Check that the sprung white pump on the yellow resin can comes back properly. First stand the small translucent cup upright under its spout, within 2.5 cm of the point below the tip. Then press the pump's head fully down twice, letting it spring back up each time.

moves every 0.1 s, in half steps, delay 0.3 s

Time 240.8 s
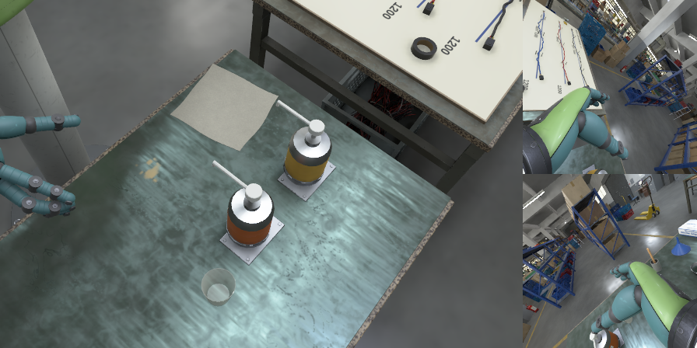C560 R447637332595530511510502401096t515488623i521606624m504606625r487607622l472604602e355696342 L531622463560522423423486437096t515512623i521394624m504394625r487393622l472396602e468689510

hold
R508514498500500504500t500505501i500495501m500495500r500495500l500497502
R519538495500502509500
R530562491499504513500m500495500r500495500l500497502
R540580490498504520500t500505501i500497500m500499500
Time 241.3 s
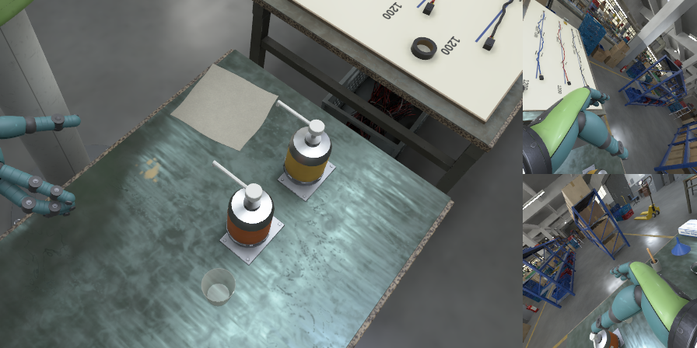C560 R447637332595530511510502401096t515488623i521606624m504606625r487607622l472604602e355696342 L531622463560522423423486437096t515512623i521394624m504394625r487393622l472396602e467689510

R546590487499504522500t500501500i500499500m500499500e499508511
R547592485499504522500e502506508
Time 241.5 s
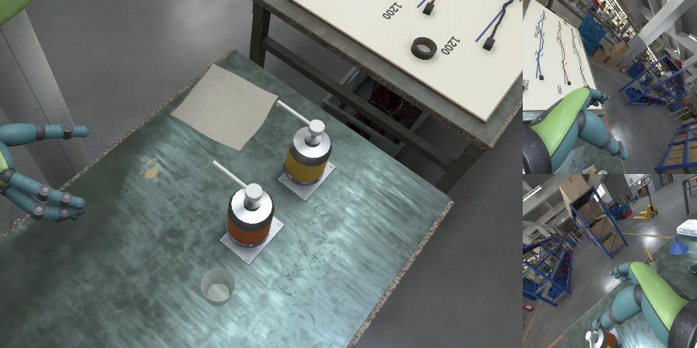C560 R450642331593534510509502400094t515493624i521601625m504602625r488602622l472602604e355697343 L531622463560522423423486437096t515512623i521394624m504394625r487393622l472396602e467689510

R547594485497504521500t500498500i500501500e508506511
R547594485497504521500i500501500e516508513
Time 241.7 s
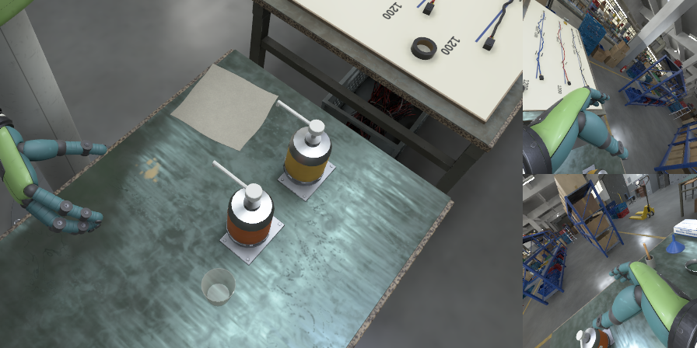C560 R455652330591542508508503400091t515494624i521599625m504601625r488601622l472601604e355698345 L531622463560522423424486437096t515512623i521394624m504394625r487393622l472396602e468689510

R547592485498506524500e524506511
R546592487498506524500e529504509
